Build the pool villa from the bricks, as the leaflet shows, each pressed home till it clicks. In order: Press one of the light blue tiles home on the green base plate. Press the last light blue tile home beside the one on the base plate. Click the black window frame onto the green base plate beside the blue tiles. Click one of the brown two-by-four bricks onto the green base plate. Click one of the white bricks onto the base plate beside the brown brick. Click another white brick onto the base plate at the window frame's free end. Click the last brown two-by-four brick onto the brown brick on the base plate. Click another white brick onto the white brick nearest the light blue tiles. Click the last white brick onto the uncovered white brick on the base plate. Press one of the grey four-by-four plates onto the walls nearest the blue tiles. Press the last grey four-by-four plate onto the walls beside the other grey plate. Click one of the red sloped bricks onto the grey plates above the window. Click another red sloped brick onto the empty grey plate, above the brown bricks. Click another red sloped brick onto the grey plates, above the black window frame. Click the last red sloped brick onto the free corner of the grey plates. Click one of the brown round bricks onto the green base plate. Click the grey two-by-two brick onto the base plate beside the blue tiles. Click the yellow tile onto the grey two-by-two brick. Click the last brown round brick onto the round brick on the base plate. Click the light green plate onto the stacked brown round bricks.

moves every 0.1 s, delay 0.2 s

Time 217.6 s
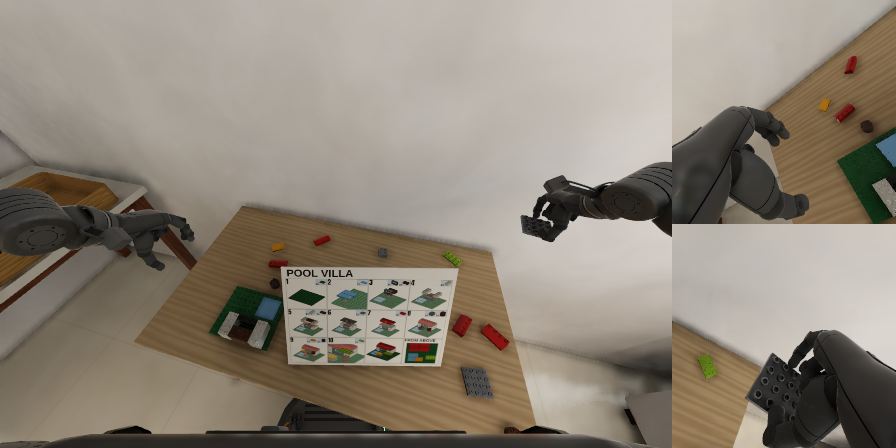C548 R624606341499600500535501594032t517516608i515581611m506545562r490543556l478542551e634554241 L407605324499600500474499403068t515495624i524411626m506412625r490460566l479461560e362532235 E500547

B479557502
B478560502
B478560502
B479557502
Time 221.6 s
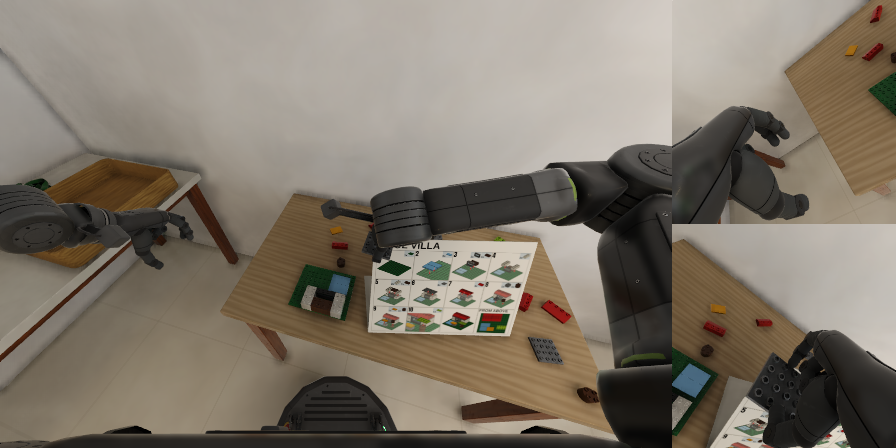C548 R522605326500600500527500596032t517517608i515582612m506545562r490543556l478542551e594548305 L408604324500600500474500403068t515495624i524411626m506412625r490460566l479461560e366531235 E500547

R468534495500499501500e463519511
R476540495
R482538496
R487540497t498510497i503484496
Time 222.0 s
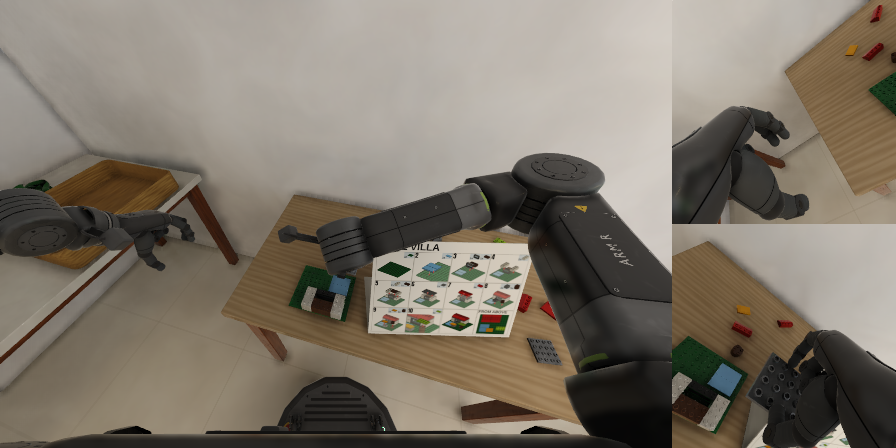C548 R505617323501600500526500597032t517517608i515582612m506545562r490543556l478542551e575556312 L408605324500600500474500403068t515495624i524411626m506412625r490460566l479461560e366532235 E500547

R493542498
R497541499e490523497
R499541499e492521496
R500541499e492523495
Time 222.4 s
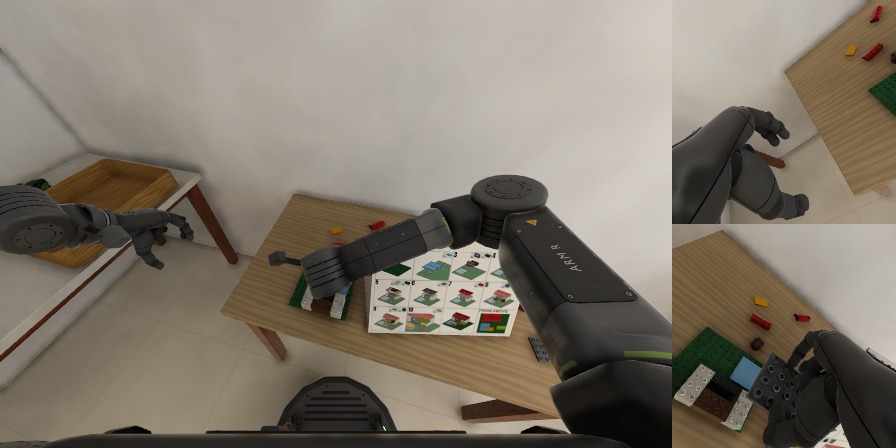C548 R499634322500600500525500597032t517517608i516582612m506545562r490543556l478542551e568567313 L408604324500600500474500403068t515495624i524411626m506412625r490460566l479461560e366532235 E500547

R501542499e493524495
R501540500e494523494
R501535500e494520494
R501530499
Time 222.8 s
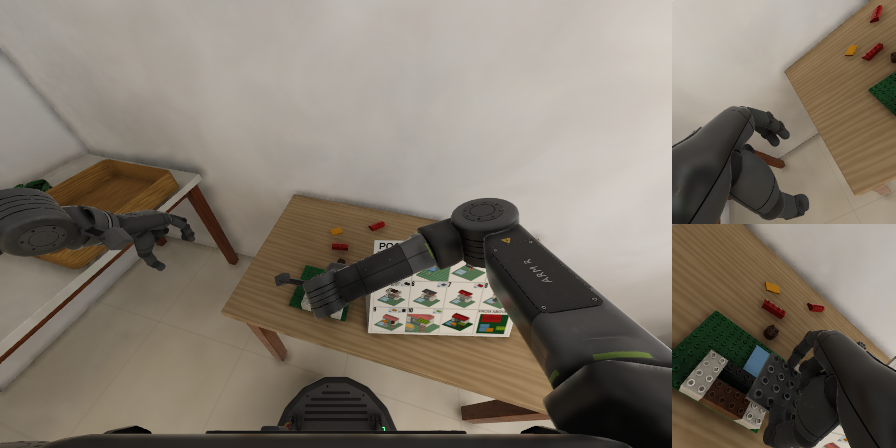C547 R498653322500600500525500597032t517517608i516582612m506545562r490543556l478542551e565577311 L408605324500600500474500403068t515495624i524411626m506412625r490460566l479461560e366532235 E500547

R501523500e499519493
R501515500e503520492
R502508500e503514494
hold
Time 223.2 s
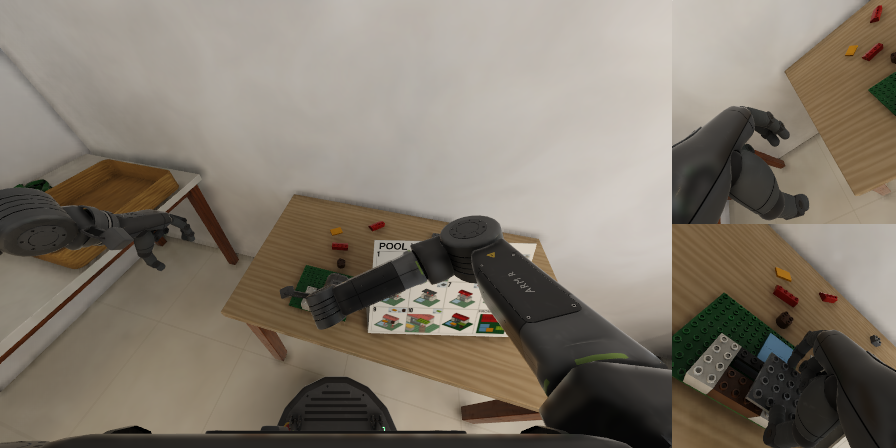C547 R498666322500600500525500597032t517517608i516582612m506545562r490543556l478542551e563585309 L408605324500600500474500403068t515495624i524411626m506412625r490460566l479461560e366532235 E500547

hold
hold
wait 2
R501499499
R502498499
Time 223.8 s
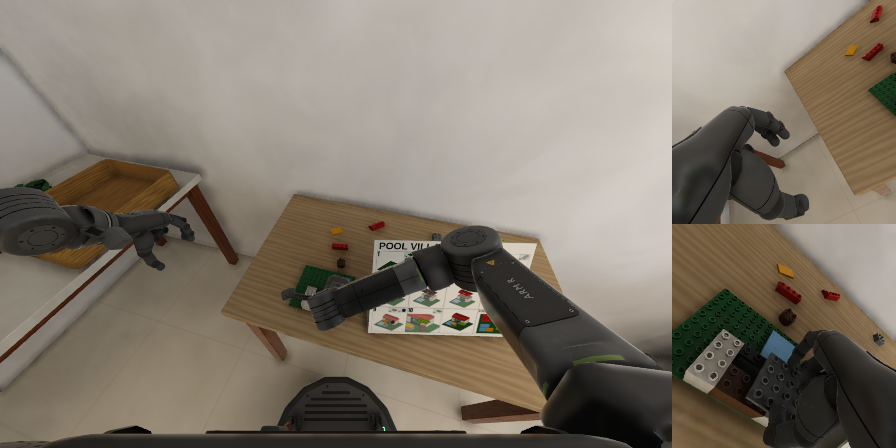C547 R498668322500600500525500597032t517517608i516582612m506545562r490543556l478542551e564589307 L408605324500600500474500403068t515495624i524411626m506412625r490460566l479461560e366532235 E500547

hold
R501499499
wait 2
R500503500500497500500
R500506500500495500500
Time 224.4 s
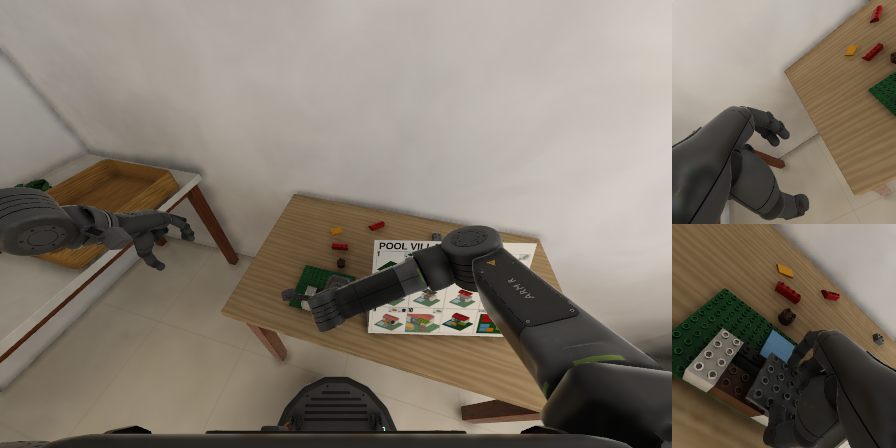C547 R498668322500600500525500597032t517517608i516582612m506545562r490543556l478542551e564589307 L408605324500600500474500403068t515495624i524411626m506412625r490460566l479461560e366532235 E500547

R500506499
R500504499
hold
hold
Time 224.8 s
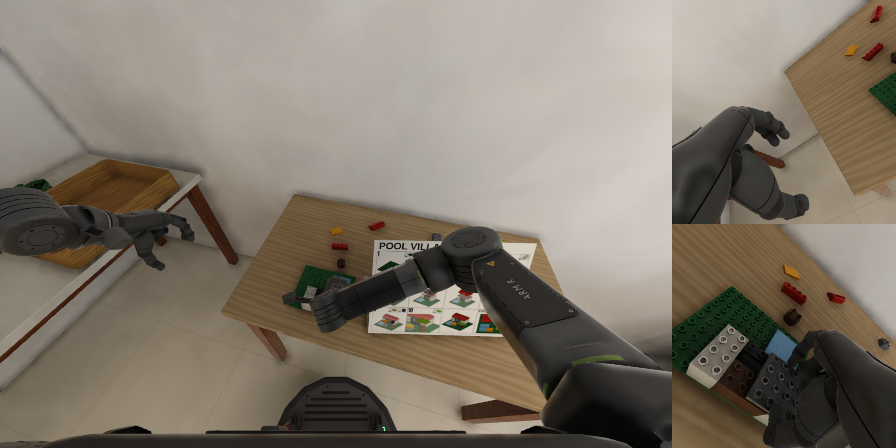C547 R498670322500600500521500598032t516517608i516582612m506545562r490543556l478542551e565589307 L408605324500600500474500403068t515495624i524411626m506412625r490460566l479461560e366532235 E500547

Rt500505499i501492499
R501500500t501500500i500499500
Rt500499500i500501501
R501498499t500498501i500502504
R501496499
R501494500
R502493501i500501501
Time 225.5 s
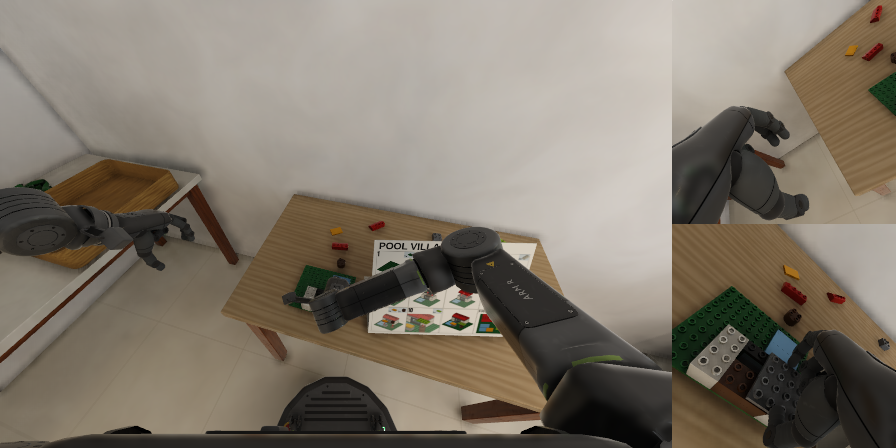C547 R498670322500600500521500598033t516516608i516583613m506545562r490543556l478542551e565589307 L408605324500600500474500403068t515495624i524411626m506412625r490460566l479461560e366532235 E500547

R502493501t499497503i500499499m500499503r500499502l500499502
R502496501i500497496m500498507r500499504l501497503
Rt499498501m500499508r501497505l501498505
Rm500499507r500499506l500499503
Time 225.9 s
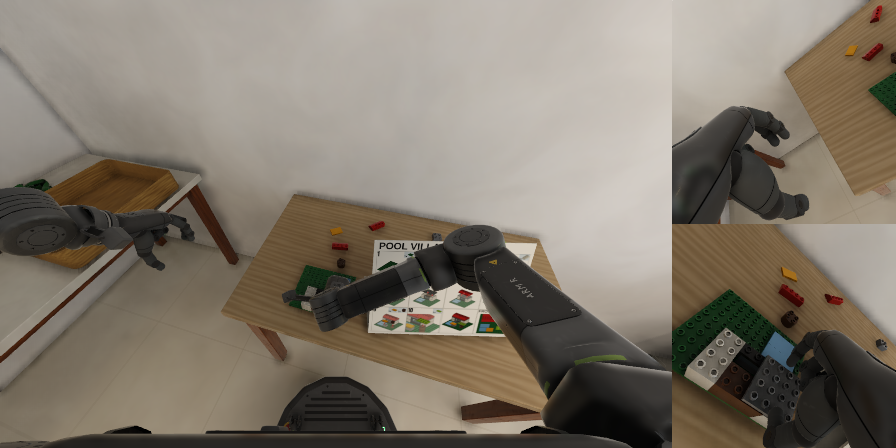C547 R498668322500600500521500598035t516514609i516584615m506545563r490542556l478541551e565588307 L408605324500600500474500403068t515495624i524411626m506412625r490460566l479461560e366532235 E500547

Rm500500505r500500504l500500502
Rt500503497i500497496m500500504r500500505l500500504
R502499500501500500500t501505496i501495496r500500503l501500504
Ri501495497
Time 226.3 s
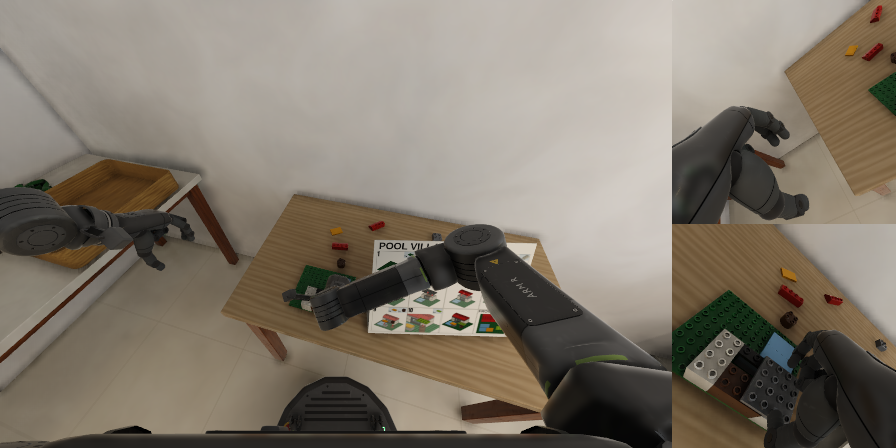C547 R498667322500600500521500598035t515513610i516581612m506543572r490540563l478539556e566588307 L408605324500600500474500403068t515495624i524411626m506412625r490460566l479461560e366532235 E500547

Rt501504498i501496499
Rt500505500i500495500
Rt500505500i500495500
R501500499i500495500
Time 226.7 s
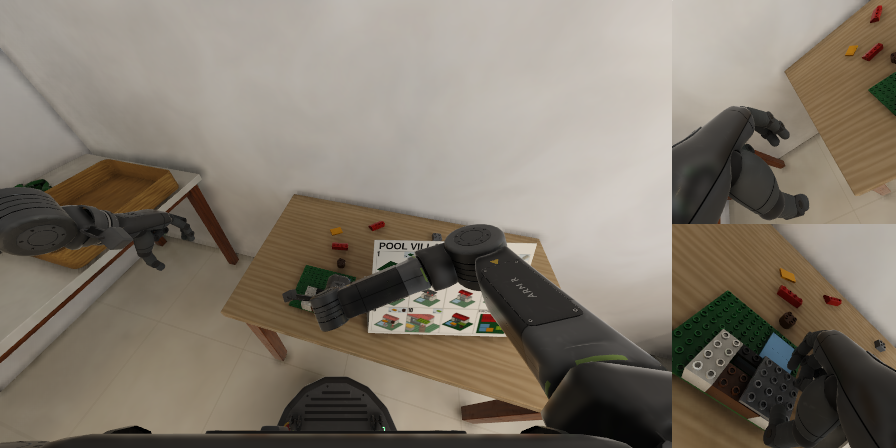C547 R499667322500600501521499598027t516518607i517576608m506543574r490540566l479539560e566588307 L408605324500600500474500403068t515495624i524411626m506412625r490460566l479461560e366532235 E500547

Rt501502500i501495500
R501500500i501495500
R501500500t501501500i501495500
Rt500503500i500495500
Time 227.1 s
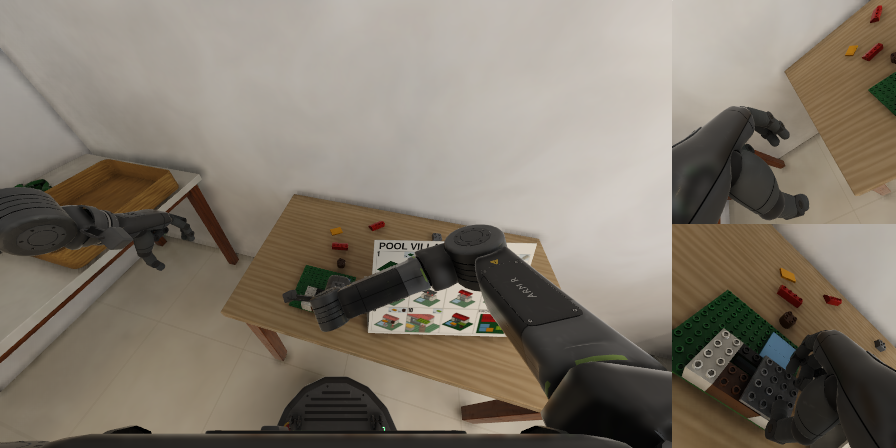C547 R499667322500600501521499598019t516523607i517570608m506543574r490540566l479539560e566588307 L408605324500600500474500403068t515495624i524411626m506412625r490460566l479461560e366532235 E500547

Rt500504500i500495500
R500500500t500504500i500495500
Rt501504500i501495500
R501500499t501504500i501495500
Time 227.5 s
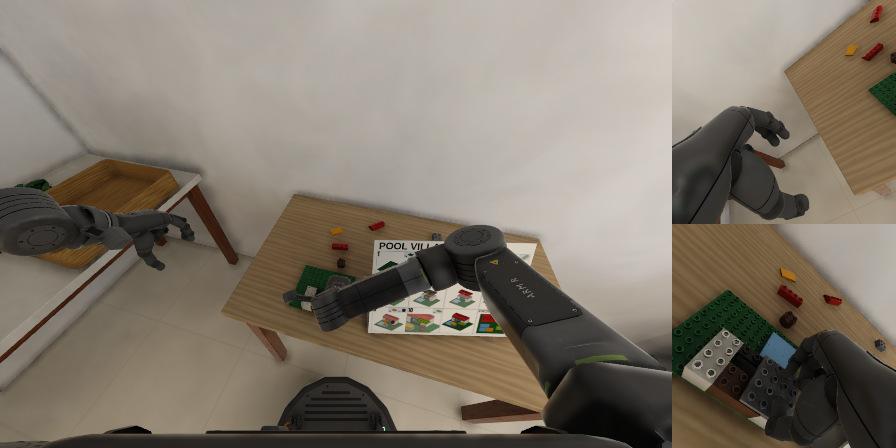C547 R499668322500600501521499598013t517525607i518564608m506543574r490540566l479539560e566588307 L408605324500600500474500403068t515495624i524411626m506412625r490460566l479461560e366532235 E500547

R501500499t500504500i500495500
Rt500504500i501495500
R501500500t500504500i501495500
R501501500t500504500i501495500
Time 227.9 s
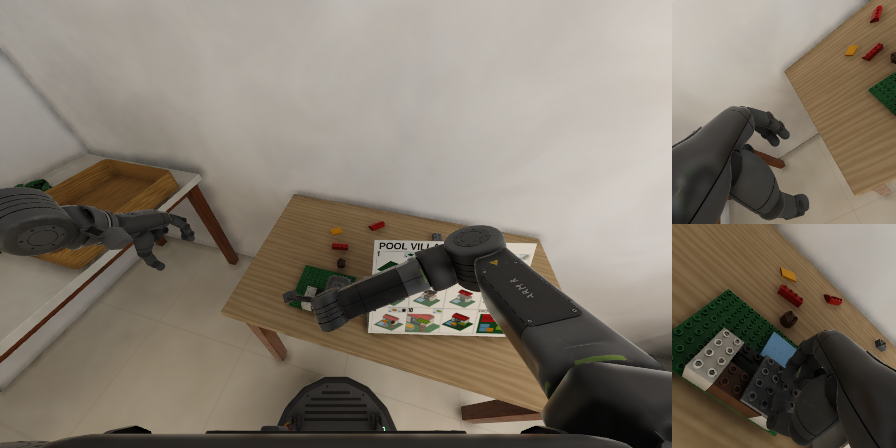C547 R499668322500600501521499598006t518530607i519558608m506543574r490540566l479539560e566589307 L408605324500600500474500403068t515495624i524411626m506412625r490460566l479461560e366532235 E500547

R501502500t500504499i500496499
R501504499t500504499
R500507499t500504500
R500508499t500504500i500499500e496502500
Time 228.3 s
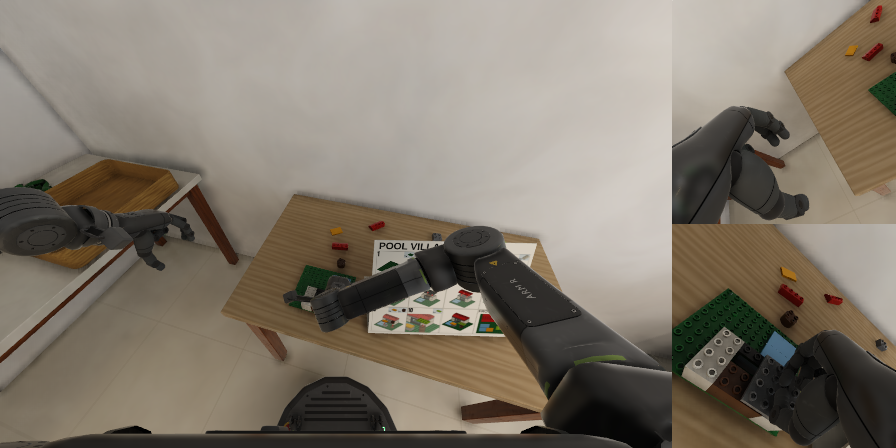C547 R499669322500600501521499598000t518535607i519552608m506543574r490540566l479539560e566589307 L408605324500600500474500403068t515495624i524411626m506412625r490460566l479461560e366532235 E500547

R501509498499500500500t500504500
R501513498498500500500
R501516498t500503501
R502518497
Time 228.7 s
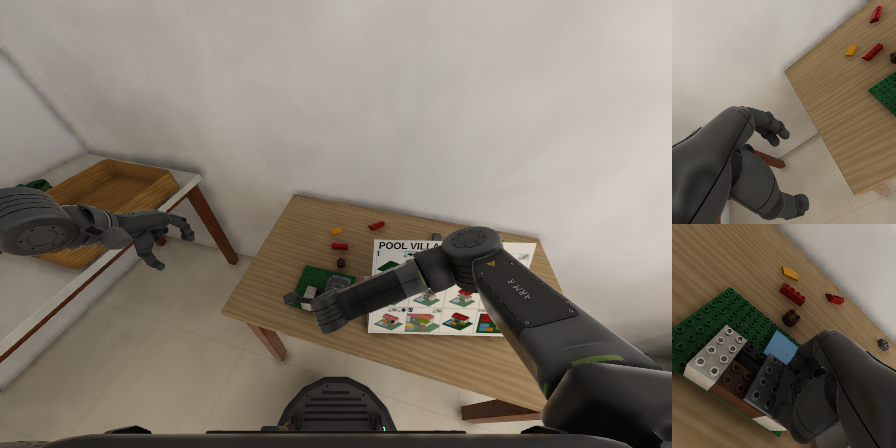C547 R498670323500600501521499598000t517539606i519551606m506543574r490540566l479539560e565589307 L408605324500600500474500403068t515495624i524411626m506412625r490460566l479461560e366532236 E500547

R502519497497499500500
R502521497e500514493
R502521497496500499500e501517491
R502520498496500499500t501497502i499503503e501516491
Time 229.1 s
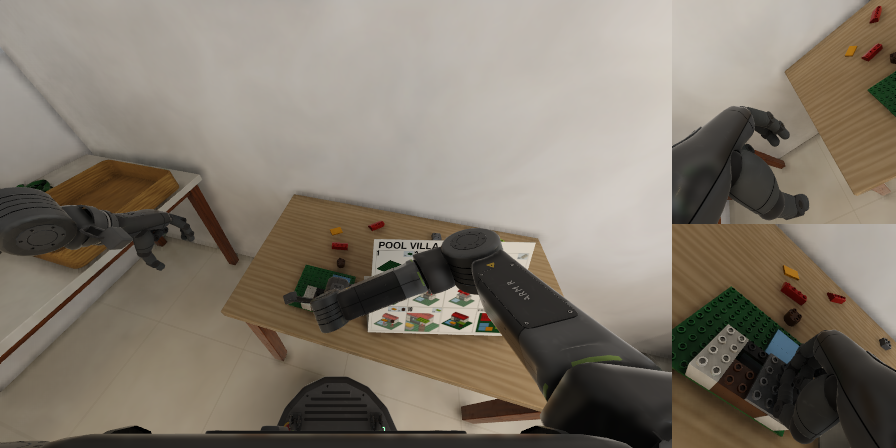C547 R498671324499600501521500598000t517540604i520552605m506543574r490540566l479539560e565590308 L408605324500600500474500403068t515495624i524411626m506412625r490460566l479461560e365532237 E500547

R503513498498500499500t502505498i501496499m500500498r500500499l500500499
R503503499500500498500t503513494i502489495m500500497r500500497l500500497
R502491499501500498500t504519490i503485491m500500497l501500497
R502480499t503518489i503484490m500500497r500500497
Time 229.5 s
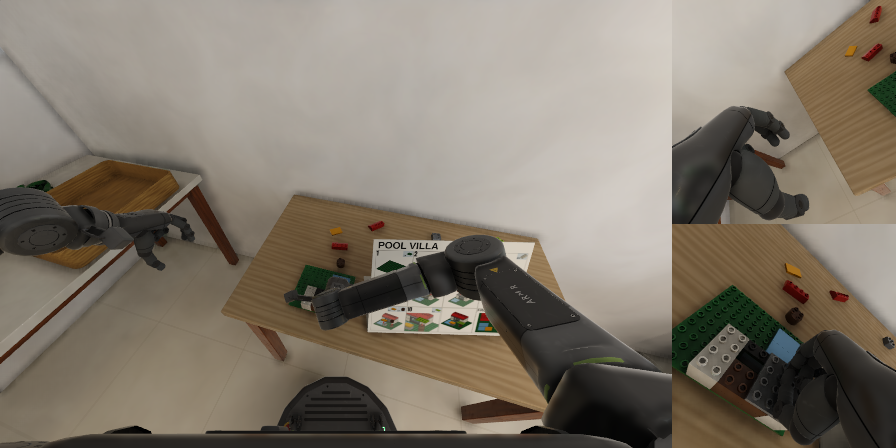C547 R498671324498600499521501598000t517540603i520551604m506543574r490540566l479539560e566593306 L408605324500600500474500403068t515495624i524411626m506412625r490460566l479461560e365533237 E500547

R502471500t504519487i504483488m500500497r500500497l501501498e503485507
R501471499t504519486i504482487m500500497l500500498e501484507
R501482499t504520486i504482487m500500497r500500497l500500498
Rm500500497r500500497l500500498
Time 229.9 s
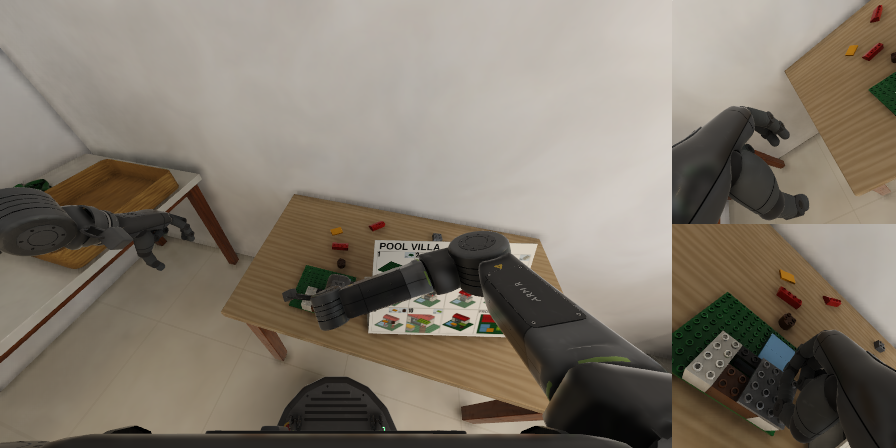C548 R499664322500600500521500598000t517541605i520551606m506544570r490540562l479539556e568590306 L408605324500600500474500403068t515495624i524411626m506412625r490460566l479461560e366532235 E500547

Rt504521485i504482486m500500497l500501498
Rt504520486i504482486m500500497r500501497l500501498
R503502499t503515490i503486490m500500497l500501498
R506508498t502511493i502490494m500500497r500501497l500501498
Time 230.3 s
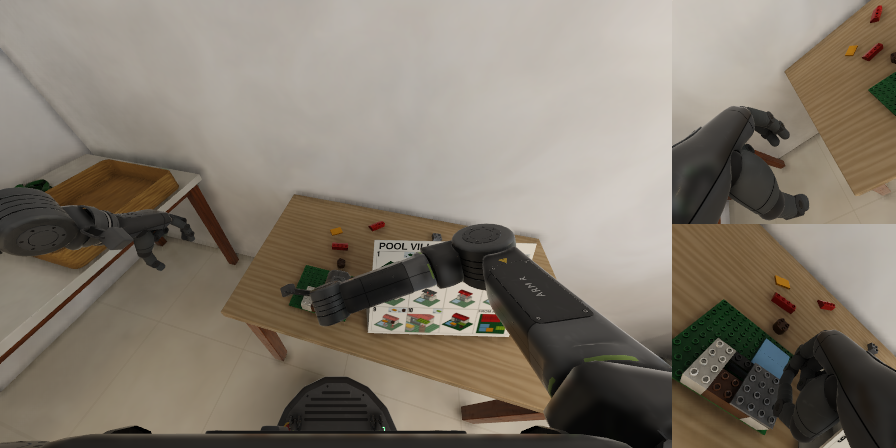C547 R499660322500600500521500598000t517541605i520551607m506544566r490540559l479540553e568587307 L408605324500600500474500403068t515495624i524411626m506412625r490460566l479461560e366532235 E500547

R509514498t501506496i501495497m500500497l500501498
R509516498t501501499i501500500m500501497r500501497l500501498
R508516498t500499499i500501500m500502499r499502499l500501499
R505514498i500501500m500501502r499501502l501500502
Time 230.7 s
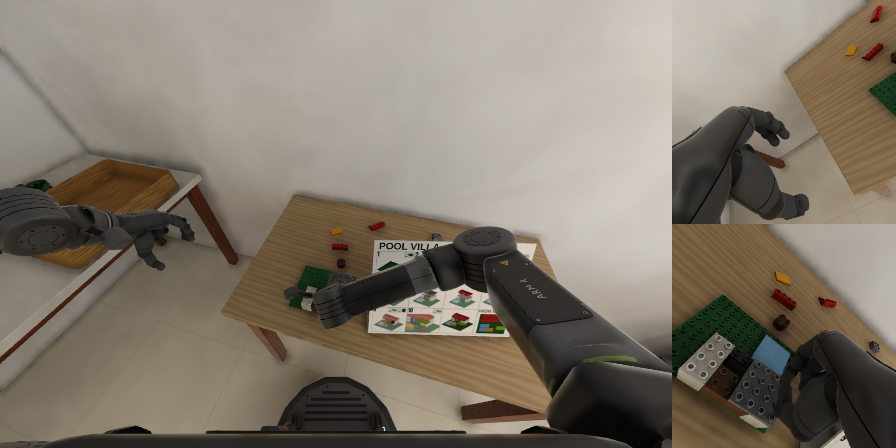C547 R501663322500600500521500598000t517541606i520551607m506544563r490541556l478541551e570589306 L408605324500600500474500403068t515495624i524411626m506412625r490460566l479461560e366532235 E500547

R502512499m500500505r500500504l501499503
R501511499t501503498i501497498m500499505r500499504l501498504e496503499
R500509499499500500500t502512493i502489493m500499504
R500510498t504519487i504483488m500500501l500500501
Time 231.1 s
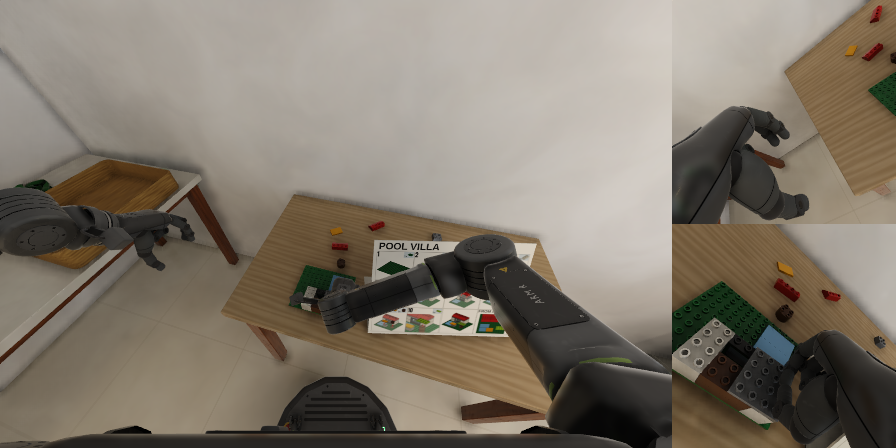C547 R502670321500600500521500598000t517539605i520552607m506545564r490542557l479542552e571592304 L408605324500600500474500403068t515495624i524411626m506412625r490460566l479461560e366532235 E500547

R500512498498500500500t504520487i504483488m500500498r500501498l500501498
R502516497m500500497
R502519497t504521488m500500497r500501498
R501521497497499500500i504482489m500501498r500501498l500501499
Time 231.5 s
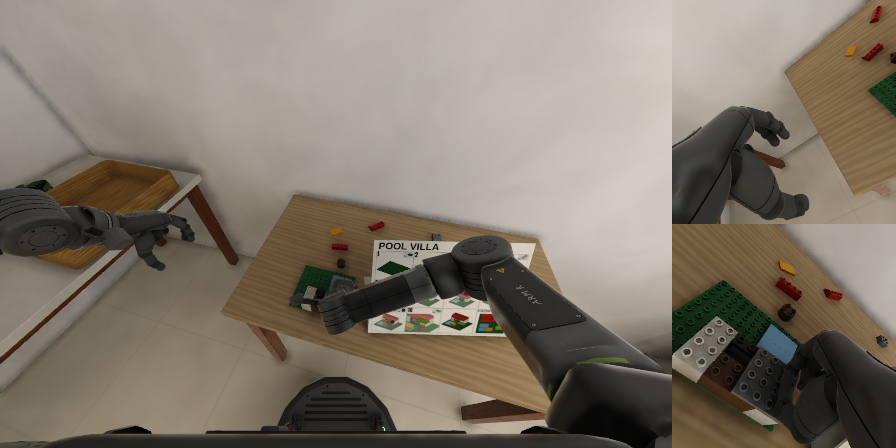C547 R502671322499600500521500598000t517540604i520551605m506544566r490542559l478541554e570593305 L408605324500600500474500403068t515495624i524411626m506412625r490460566l479461560e365532236 E500547

R501521496496500499500i504482489
R500501502500500500500i504481489
Rl500500499
Rt504521486i504482487
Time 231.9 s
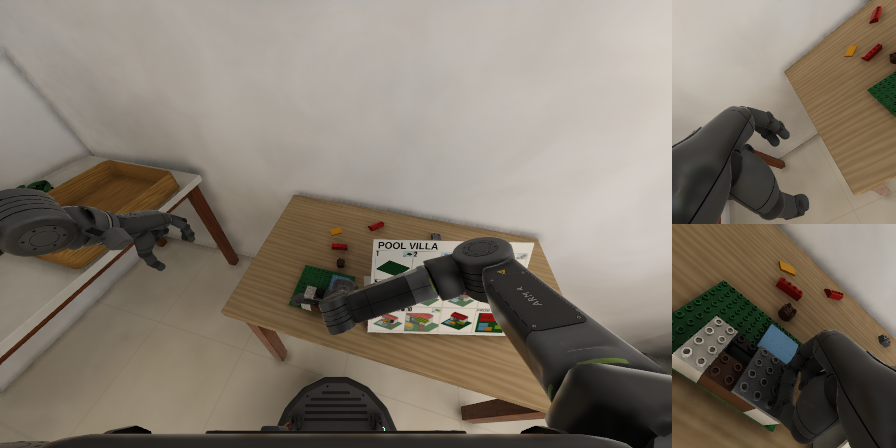C547 R502672323498600501521499598000t517540603i520551604m506545563r490543556l478542551e570593306 L408605324500600500474500403068t515495624i524411626m506412625r490460566l479461560e365533237 E500547

R502503499t505520485i505483486
Ri505483485
R502502499
R502501499t505519485i505484486
